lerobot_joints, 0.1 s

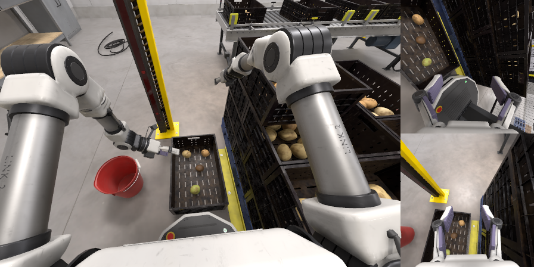R joints 120 -4 67 26 -10 151, 830 -194 771, 69 9 -72, 15 -99 1, 60. L joints 117 2 112 -95 49 -106, 482 91 626, 1 -76 -65, -37 -61 70, 96. Torso joints 420. Camera 131 -7 1225, 61 -6 -79, -9 -100 0
{"right_j1.pos": 120.3, "right_j2.pos": -3.7, "right_j3.pos": 67.4, "right_j4.pos": 26.5, "right_j5.pos": -9.7, "right_j6.pos": 150.9, "right_grip.pos": 62, "left_j1.pos": 117.5, "left_j2.pos": 1.6, "left_j3.pos": 112.3, "left_j4.pos": -95.1, "left_j5.pos": 49.0, "left_j6.pos": -105.5, "left_grip.pos": 100, "t1.pos": 420.4}

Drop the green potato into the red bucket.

{"right_j1.pos": 115.3, "right_j2.pos": -5.1, "right_j3.pos": 65.8, "right_j4.pos": 23.9, "right_j5.pos": -3.6, "right_j6.pos": 156.7, "right_grip.pos": 62, "left_j1.pos": 112.5, "left_j2.pos": -3.2, "left_j3.pos": 103.0, "left_j4.pos": -103.2, "left_j5.pos": 54.1, "left_j6.pos": -122.1, "left_grip.pos": 100, "t1.pos": 420.4}
